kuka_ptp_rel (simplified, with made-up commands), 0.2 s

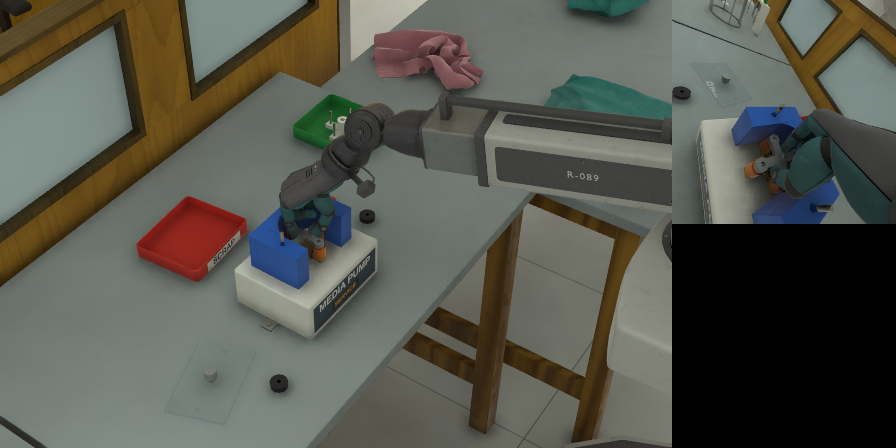R joints -9 81 70 22 -50 -39, 663 166 130, 0 0 -100, 78 62 0, 4, tips 15 31 121, 16 65 122, 6 35 83, -9 31 75, -18 31 67. Torso joints 697. Base. Camera -139 1199 1337, 43 -60 -67, -82 -57 -2

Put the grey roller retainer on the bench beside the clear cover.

PTP_REL {A1 -0.06, A2 0.29, A3 -0.3, A4 -0.13, A5 -0.24, A6 0.22}
GRIP(0.0)
SET_index({index_x 0.4, index_y -2.1, index_z -1.1})
SET_middle({middle_x 0.0, middle_y -1.7, middle_z -3.4})
SET_ring({ring_x 0.1, ring_y -0.7, ring_z -2.8})
SET_little({little_x 1.3, little_y 0.0, little_z -3.7})
